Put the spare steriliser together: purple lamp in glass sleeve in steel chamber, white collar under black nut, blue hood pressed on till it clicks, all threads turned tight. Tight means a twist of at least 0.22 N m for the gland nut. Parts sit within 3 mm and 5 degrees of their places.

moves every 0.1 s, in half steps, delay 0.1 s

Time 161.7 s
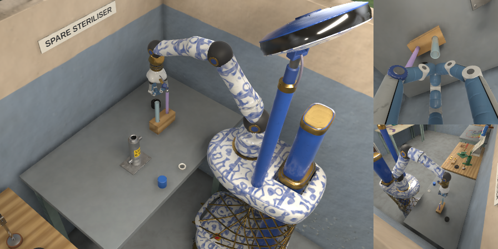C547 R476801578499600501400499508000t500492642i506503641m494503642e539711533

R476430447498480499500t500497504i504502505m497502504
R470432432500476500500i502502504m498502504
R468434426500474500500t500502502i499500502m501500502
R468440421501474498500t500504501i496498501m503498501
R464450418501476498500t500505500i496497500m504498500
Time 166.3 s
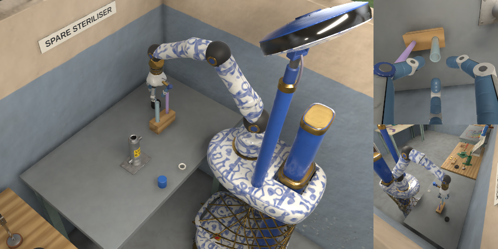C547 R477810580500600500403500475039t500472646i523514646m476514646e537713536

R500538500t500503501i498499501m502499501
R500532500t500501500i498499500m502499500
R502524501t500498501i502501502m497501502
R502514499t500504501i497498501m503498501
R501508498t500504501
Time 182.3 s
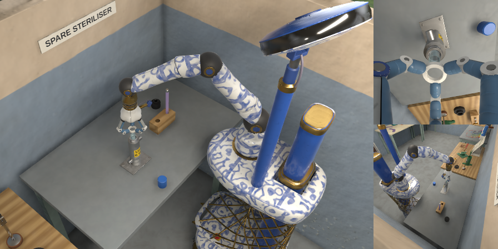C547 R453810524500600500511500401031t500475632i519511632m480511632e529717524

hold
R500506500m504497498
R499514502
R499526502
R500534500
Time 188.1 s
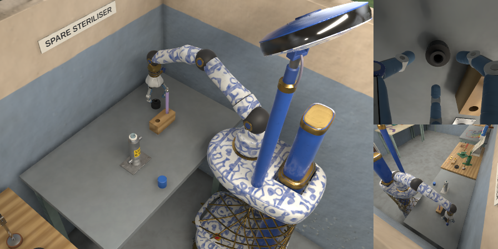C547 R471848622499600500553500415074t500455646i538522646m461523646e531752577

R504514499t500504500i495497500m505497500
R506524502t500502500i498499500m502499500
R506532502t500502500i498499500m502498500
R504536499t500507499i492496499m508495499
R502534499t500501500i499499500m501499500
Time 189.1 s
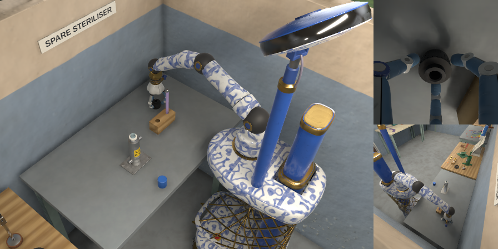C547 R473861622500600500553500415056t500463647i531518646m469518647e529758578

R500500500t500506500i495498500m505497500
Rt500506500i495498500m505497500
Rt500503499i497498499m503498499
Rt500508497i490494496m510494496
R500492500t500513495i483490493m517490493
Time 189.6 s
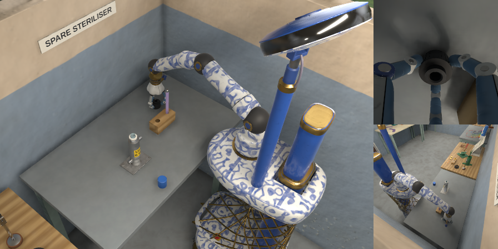C547 R473861622499600500553500415048t500468647i527516647m472516647e529758578

R499482498t500515495i482489492m519489492
R488468486500496500500t500514495e490480484
R474458469501492498500e484474476
R459452448501486498500e484470470
R452448431500482500500e479466464
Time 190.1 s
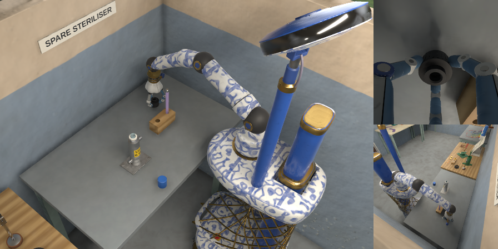C547 R469855619500600500556501417045t500469646i526515646m473515647e528754575

R449442422500480500500
R454438419498480499500
R459434416498478499500
R465434416500478500500
R469434415500480500500
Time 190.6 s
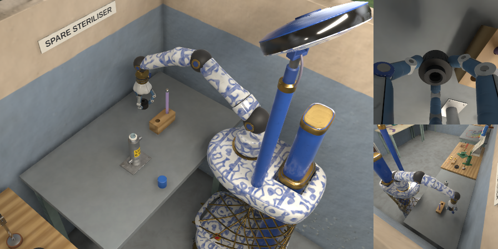C547 R457839598500600500570500429045t500469646i526515646m473515647e524743565

R474432413498478499500
R479434412498478499500
R481436413498480499500
R484438409499480498500
R487440406501478498500
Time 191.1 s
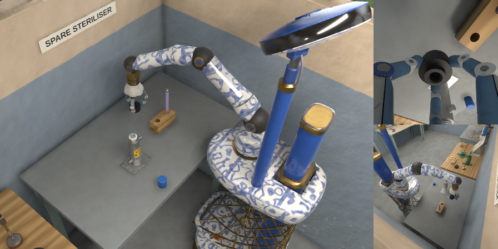C547 R450821574499600500583501444045t500469646i526515646m473515647e525732553

R494444404500478500500
R499448401498480499500
R504456399498480499500
R509468396498478499500
R515482396500478500500
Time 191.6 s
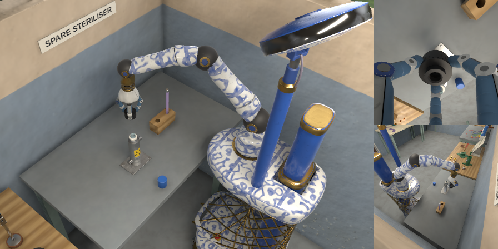C547 R448807547500600500593500462045t500469646i526515646m473515647e527723542

R520496408500482500500
R519504431499486498500
R515506458499486498500
R508504481500464500500
R502500494500442500500
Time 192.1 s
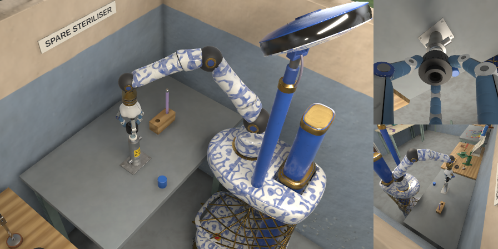C547 R453805525500600500598500478045t500469646i526515646m473515647e530718535

R500498500498458499500
hold
R502500501500498500500
hold
hold
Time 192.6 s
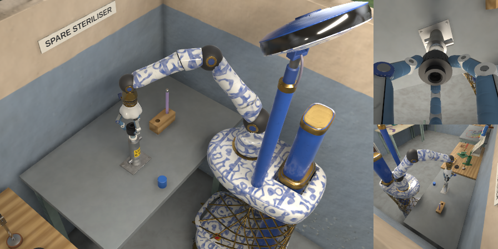C547 R453805525500600500600500507045t500469646i526515646m473515647e530718536

R500506500
R502514501e495508511
R501526502e492512519
R501532502m519491492
R500532500
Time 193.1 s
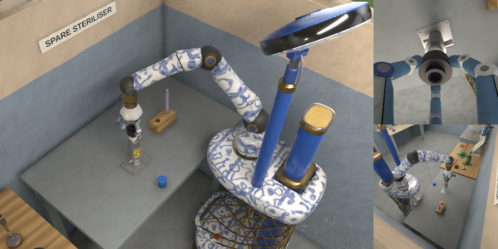C547 R453809525500600500600500507045t500469646i526515646m473515647e529719538

R502528501
R502524501
R500522500
R500516500
R500510500
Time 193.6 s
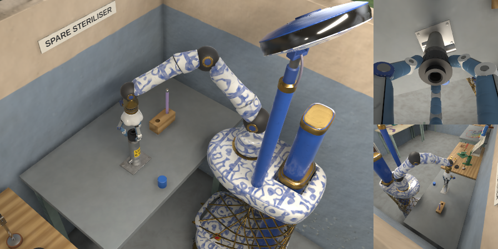C547 R453816525500600500600500507045t500469646i526515646m474516646e527722539

R502504501
R502502501m517490493
hold
hold
R502502501500544500500
R502502501500588500500
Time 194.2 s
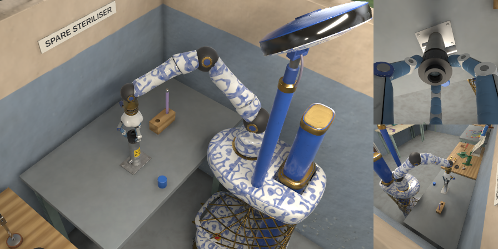C547 R453818525500600500600500507045t500469646i527514646m474515646e527722540

R500502500500602500500
R500502500498604499500i482492493m516489493
R502502501498606499500
R502502501500606500500
R502502501500604500500
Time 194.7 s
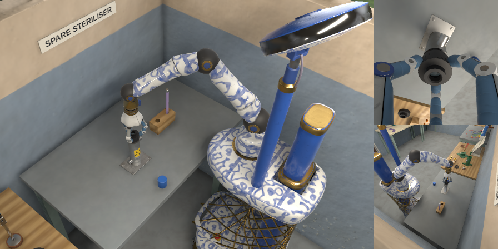C547 R453818525500600499567500425045t500469646i526515646m474515646e527720534

R502502501500604500500
R502502501500606500500
R502502501498606499500
R502502501498604499500i484489493
R502502501498604499500
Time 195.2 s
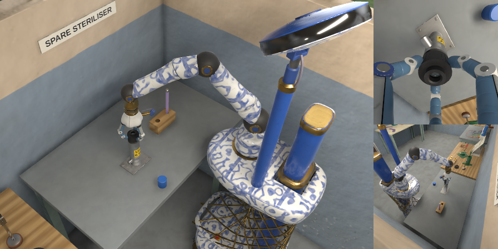C547 R453818525499600500474500403045t500469646i525516646m473515646e527719527

R502502501500604500500
R502502501500604500500
R501502502498604499500
R501502502498606499500e497502470
R502502501500604500500
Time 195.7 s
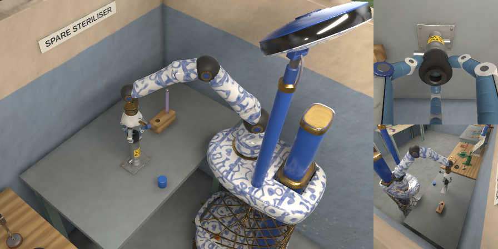C547 R453818525500600500405500468045t500469646i526515646m473516646e526718520

R502502501500606500500
R504502501498604499500
R504502501498606499500
R502502501500604500500
R502502501500604500500
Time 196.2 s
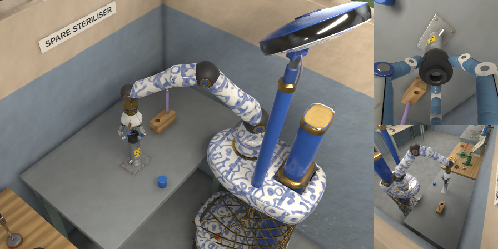C547 R453818525500600500421500562045t500470646i527515646m474516646e526719513

R502502501500606500500
R502502501500604500500i481490492m516488493
R502502501500604500500
R502502501498606499500
R502502501500604500500
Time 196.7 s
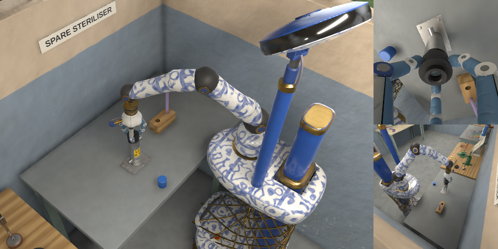C547 R453818525500600500508500600045t500469646i527515646m474516646e525721507

R502502501500604500500e498510466
R502502499500604500500
R502502499500604500500
R502502501500604500500
R502502501500606500500
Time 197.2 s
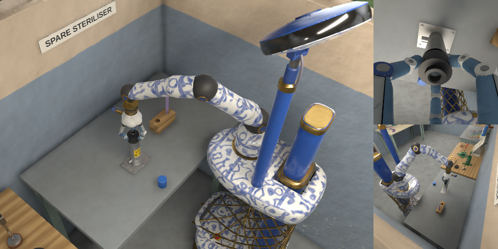C547 R453818525500600500587500549045t500469646i526514646m474515646e524723499

R500502500500604500500
R500502500500598500500t500511496i487493495m513492495
R500502500500562500500t500504499i496497499m505497499
R500502500500524500500t500499500i501500500m500501500
R502502501501506498500t500499500m499500500
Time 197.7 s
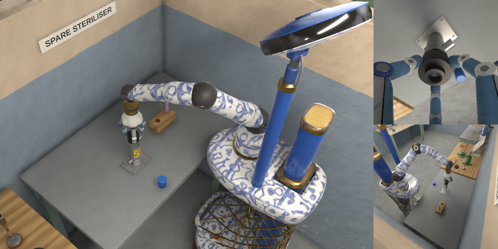C547 R453818525499600500594501467046t500468646i526515646m473515646e523727493

Rt500498500i501501500m499500500
Rt500498500i502501500m498501500
R500500500t500495500i506504500m496502500
Rt500495500m495503500
Rt500497500
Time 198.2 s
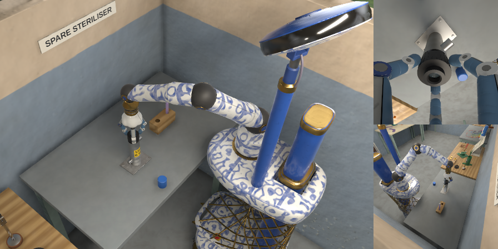C547 R453818525500600500593500464053t500464646i529516646m470517646e523727493

R500498500500476500500
R500498500500434500500
R500500500499406502500
R499500502499396502500
R502498501500396500500
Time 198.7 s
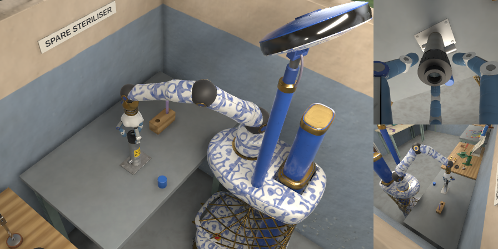C547 R453818525500600500600500506062t500461646i533519646m466519646e524725496

R500498500500396500500e504490520
R500500500500396500500
R500500500502396501500
R500498500502396501500
R500498500500394500500
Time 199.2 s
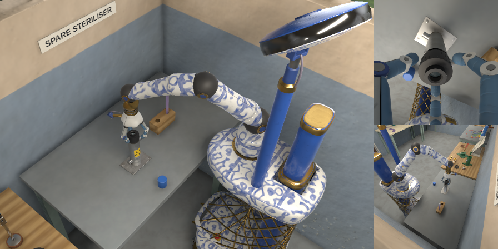C547 R453818525500600500549500587062t500461646i533519646m466519646e525722503

R500498500500396500500
R500500500500396500500
R500500500500396500500
R500500500500396500500
R500500500500396500500
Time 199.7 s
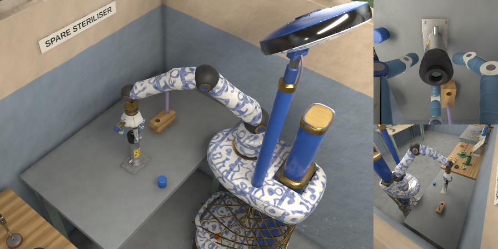C547 R453818525500600500453500588062t500461646i533519646m466519646e526720510

R500500500501398498500
R500498500501396498500
R500500500500396500500
R502500501500396500500
R502500501500396500500
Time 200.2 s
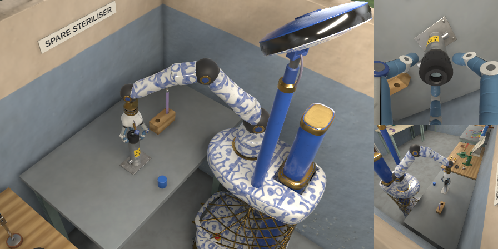C547 R453818525500600500400500509062t500461646i533519646m466519646e526719518

R500498500500394500500e501500517
R500498500500396500500
R500500500502396501500
R500500500502398501500
R500500500501396498500
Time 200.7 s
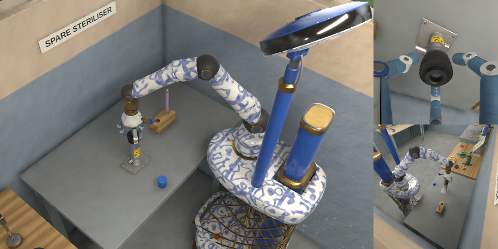C547 R453818525500600500439500421062t500461646i533519646m466519646e527719524

R500500500501396498500
R500500500500396500500
R500500500500396500500
R502500501502396501500
R500500500502396501500
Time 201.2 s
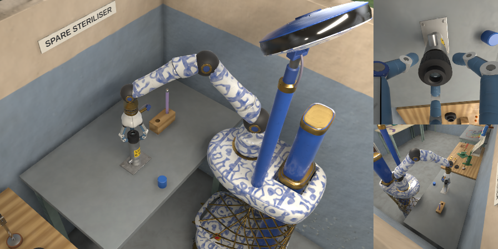C547 R453818525500600500533500406062t500461646i533519646m466519646e526720531

R500498500500396500500
R500500500500396500500
R502500501500398500500t500505500i496498500m504498500
R500500500501396498500
R499500502501418498500t500505500m504498500
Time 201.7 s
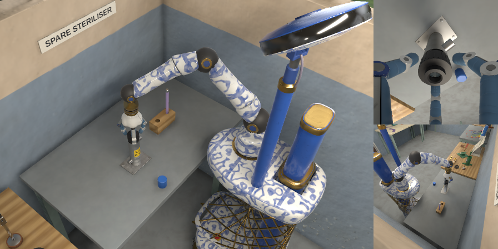C547 R453818525500600500597500477060t500462647i533519646m467519646e527722538

R500500500500462500500t500505500i496498500m504498500
Rt500505500i496498500m504498500
Rt500499500i496498500m504498500
Rt500499500i501500500m504498500
R502500501500504500500t500505499i496498499m503498499
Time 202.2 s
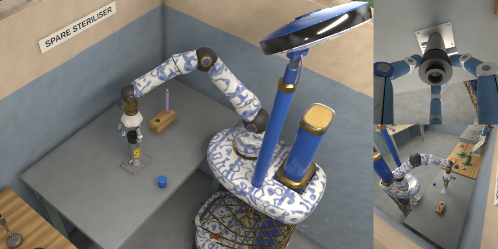C547 R453818525500600500599500514049t500467647i528516647m472516646e526723541

R500500500500508500500t500512497i488493496m511494496
R499500502500532500500t500518494i480489492m518489492
R500500500500572500500t500518494i479488491m520488491
R502500501499596502500
R502498501499602502500t500517494
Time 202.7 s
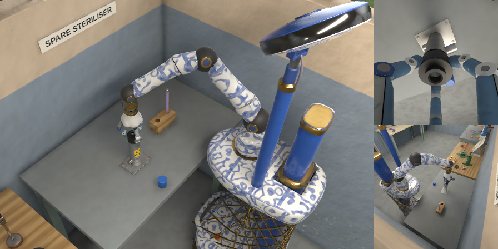C547 R453819525500600500599500486045t500469647i526515646m474515646e526722539

R502498501500604500500
R500498500498604499500
R500498500498602499500
R502498501500604500500
R502498501500604500500
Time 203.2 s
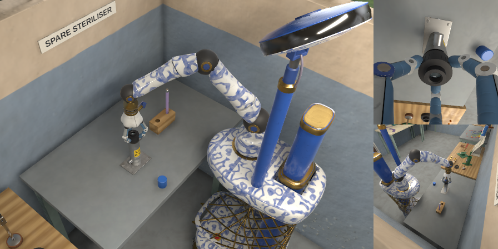C547 R453819525500600500543500410045t500469647i526515646m474515646e526720532

R502498501500604500500
R502498501500604500500
R502498501499604502500
R502498501499602502500
R502498501498602499500
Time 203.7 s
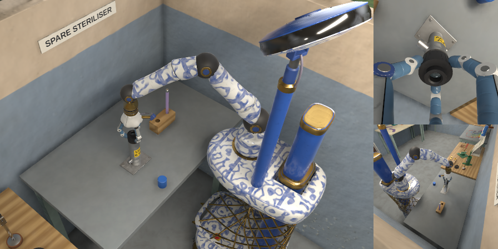C547 R453819525500600500448500415045t500469646i526516646m474515646e526719526

R502498501498602499500
R502498501500604500500
R502498501500604500500
R502500501500602500500
R502500501500602500500
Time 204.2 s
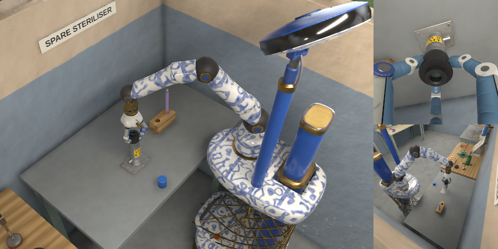C547 R453819525500600500400500497045t500470646i526516646m474516646e526719519

R502498501500604500500
R502500501500604500500e499502468
R502500501499604502500
R502500501500602500500
R502500501500602500500
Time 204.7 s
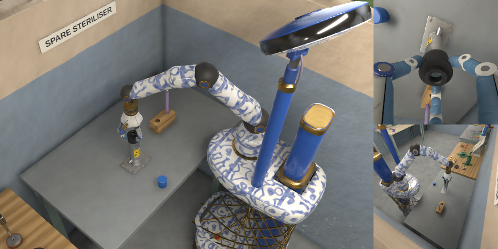C547 R453819525500600500443500582045t500470646i526516646m474516646e525719512

R502500501500604500500
R502500501500602500500
R502500501500604500500
R502500501500604500500
R502500501500604500500
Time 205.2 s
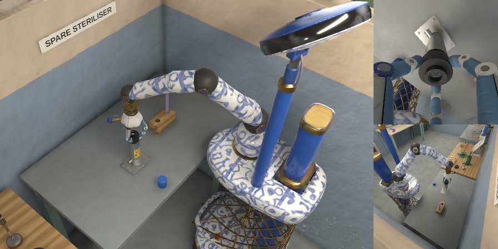C547 R453819525500600500536500593045t500469646i527515646m474516646e525721505

R502500501500604500500
R502500501500602500500
R502500501500604500500i479489491m520489491e495516469
R502500501498604499500
R502500501498602499500
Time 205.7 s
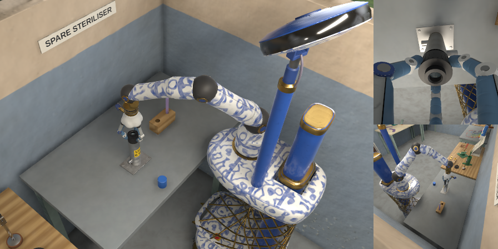C547 R453819525500600500598500520045t500469647i526515646m474515646e524724498

R502500501500582500500t500509497i490494496m511495496e493518469
R502500501501540498500t500499500i500499500m500499500
R502500501500512500500i501500500m499500500
R501500502500502500500t500499500i501501500m499501500
Rt500499500i502501500m499501500
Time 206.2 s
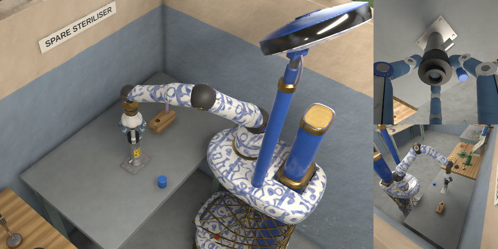C547 R453819525500600500593500464048t500467647i527516646m472516646e523727492

Rt500498500i502502500m499501500
Rt500494500i505503500m495503500
Rt500495500m494503500
R500500500500492500500t500497500m496502500
R500500500500454500500m499501500
